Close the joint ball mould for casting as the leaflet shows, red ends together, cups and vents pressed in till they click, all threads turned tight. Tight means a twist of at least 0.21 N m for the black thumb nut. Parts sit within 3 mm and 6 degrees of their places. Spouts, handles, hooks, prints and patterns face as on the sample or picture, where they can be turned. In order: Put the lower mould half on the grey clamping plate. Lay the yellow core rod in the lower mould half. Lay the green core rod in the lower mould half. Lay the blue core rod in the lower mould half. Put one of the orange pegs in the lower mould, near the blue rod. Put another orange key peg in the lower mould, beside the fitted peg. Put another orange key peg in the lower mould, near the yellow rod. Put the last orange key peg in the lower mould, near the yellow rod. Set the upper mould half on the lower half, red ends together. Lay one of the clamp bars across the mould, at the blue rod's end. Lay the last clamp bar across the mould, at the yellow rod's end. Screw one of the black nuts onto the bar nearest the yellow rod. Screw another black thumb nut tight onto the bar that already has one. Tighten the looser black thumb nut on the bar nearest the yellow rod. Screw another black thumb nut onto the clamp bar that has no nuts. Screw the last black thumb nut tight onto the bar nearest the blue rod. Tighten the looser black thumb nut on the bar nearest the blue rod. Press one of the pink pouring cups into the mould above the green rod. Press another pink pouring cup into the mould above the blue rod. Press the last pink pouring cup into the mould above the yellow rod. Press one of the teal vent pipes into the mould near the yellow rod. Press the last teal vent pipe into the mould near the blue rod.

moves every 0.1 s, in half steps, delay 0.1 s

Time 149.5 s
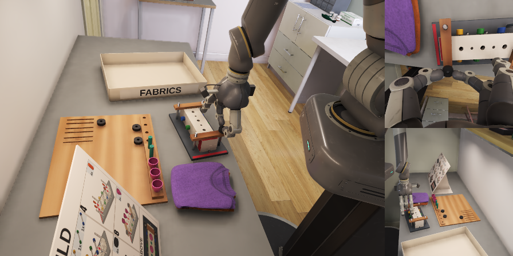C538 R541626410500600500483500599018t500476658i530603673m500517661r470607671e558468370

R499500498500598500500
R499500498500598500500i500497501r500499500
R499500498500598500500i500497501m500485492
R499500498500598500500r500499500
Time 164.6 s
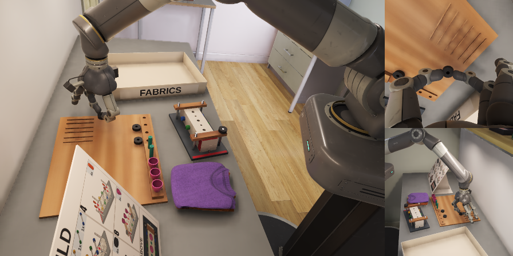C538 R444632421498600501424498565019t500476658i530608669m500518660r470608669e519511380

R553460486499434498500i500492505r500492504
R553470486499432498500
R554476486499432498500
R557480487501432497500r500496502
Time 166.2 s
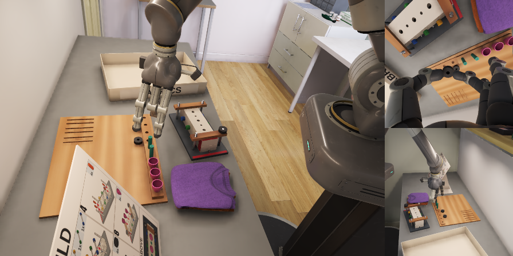C538 R492614409499600499481499402019t500476658i530598675m500518660r470595676e556472391

R554500486499432498500
R554500486500432500500
R554502486500432500500
R554504484500432500500
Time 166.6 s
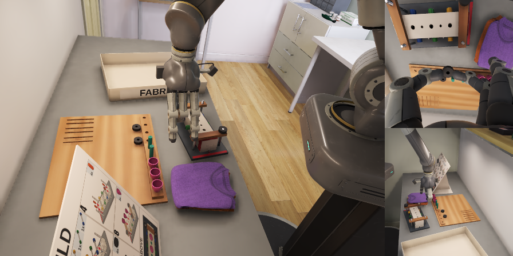C538 R504614405500600500533500405019t500476658i530598675m500518660r470595676e564467392

R552506485500436500500
R551508487499440498500
R541514489499450498500
R527522492500464500500
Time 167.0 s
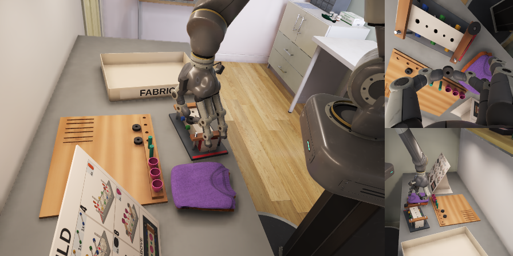C538 R516615402500600500574500433019t500476658i530598675m500518660r470595676e571465393

R516526496500480500500
R506522500
R502514499
R500506500
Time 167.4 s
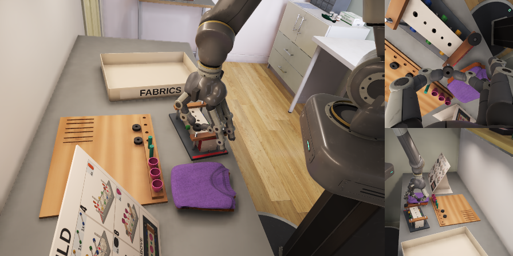C538 R520620401500600500585500448019t500476658i530598675m500518660r470595676e569466395

R502502499500500500500
R500500500
hold
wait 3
R500506500
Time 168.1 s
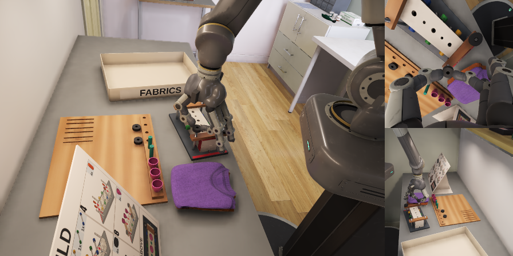C538 R520621401500600500585500448019t500476658i530598675m500518660r470595676e569466395

R500512500
R500516500
R500516500
R500512500
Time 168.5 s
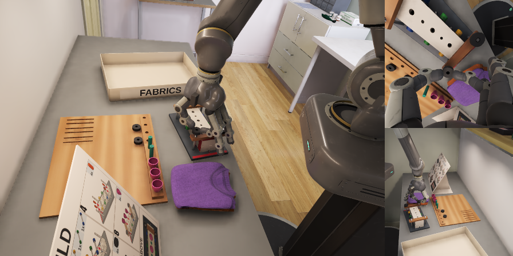C538 R520624401500600500585500448019t500476658i530598675m500518660r470595676e567467396

R500508500
hold
hold
R500500500500516500500t500509495m500487494
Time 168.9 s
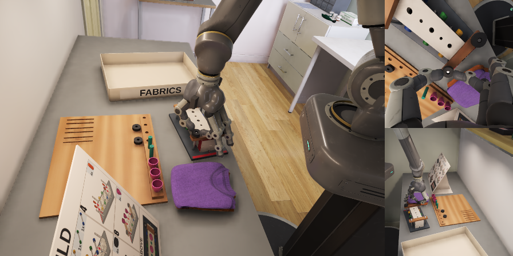C538 R520625401500600500585500448019t500476658i530598675m500518660r470595676e565468397

R499500498500536500500r500499500
R497500499500566500500e488496475
R497500499500594500500m500486494
R497500499500604500500
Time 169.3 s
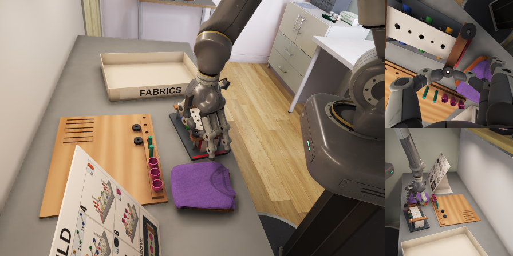C538 R520625401500600500559500419019t500476658i530598675m500518660r470594677e564468394

R498500501500606500500
R498500501500606500500
R498500501500606500500
R498500501500606500500
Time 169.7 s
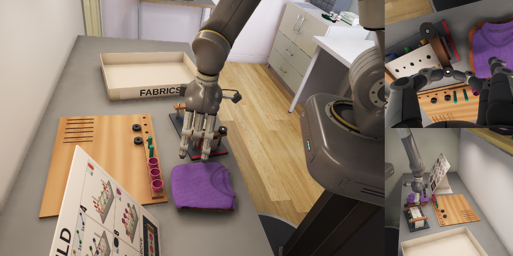C538 R519625401500600500481500402018t500477658i530598675m500518661r470594677e561468388

R500500500500608500500
R500500500500608500500e488502462
R500500500500606500500
R500500500500604500500
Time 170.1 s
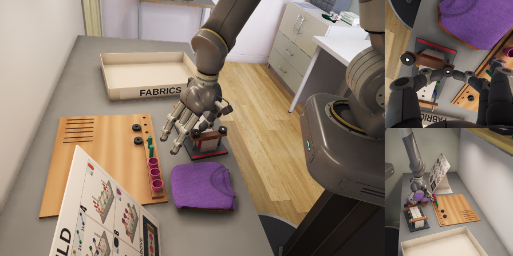C538 R519625401500600500414500448018t500476658i530598675m500518661r470594677e559468381

R501500502500606500500
R500500500500606500500
R500500500500606500500
R502500499500606500500
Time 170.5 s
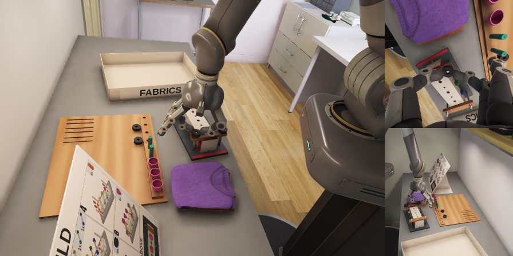C538 R519625401500600500404500528018t500476658i530598675m500518661r470594676e556469374

R502500499499606498500
R502500499499608498500e482512453
R502500499500606500500
R501500497500606500500
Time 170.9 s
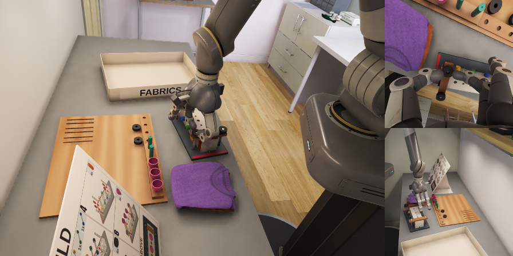C538 R519625402500600500456500590018t500477658i530598675m500518661r470594676e553471365

R501500497500606500500
R501500497500606500500
R501500497500600500500
R499500498500560500500e488518462
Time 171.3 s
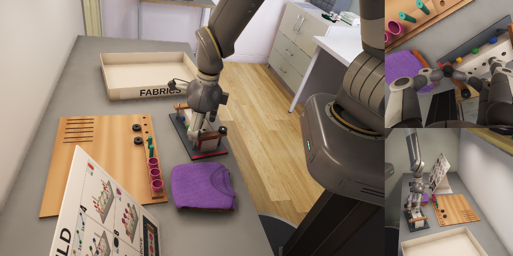C538 R519625402499600500536500593018t500477658i530598675m500518661r470594676e550474355

R499500498499518498500
hold
R499500498500498500500
hold
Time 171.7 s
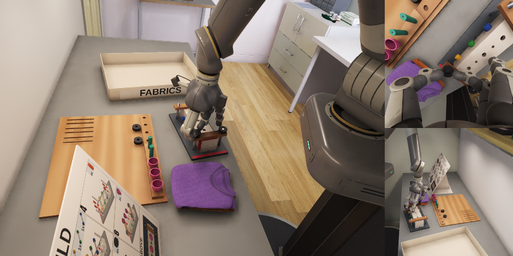C538 R520625402500600500552500585018t500477658i530598675m500518661r470594676e548477350

hold
R500500500500498500500
hold
hold
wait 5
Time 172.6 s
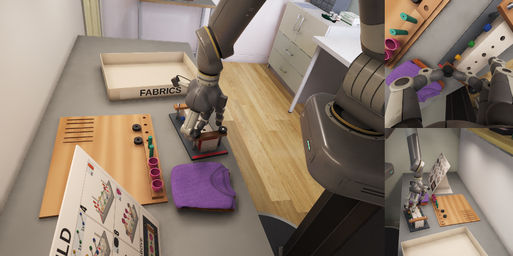C538 R520625402500600500552500586018t500477658i530598675m500518661r470594676e548477350

Rm500487493
R500500500500496500500t500504498m500494497
R499500498500486500500t500499500m500500501
R497500499500450500500t500498500m500502500
R497500499499414498500t500496500m500503500
